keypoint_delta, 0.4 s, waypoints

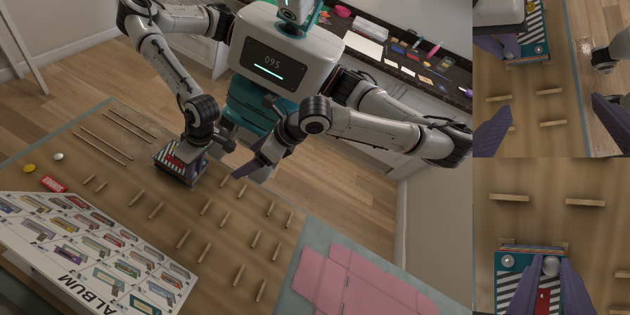R 6 610 379, 0 100 0, -55 0 -83, 24. L 151 521 386, -30 94 17, 48 -1 88, 109. Camera 684, 18 78 59, 97 -23 0

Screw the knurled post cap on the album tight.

R500500500510500512491500489 L500500500
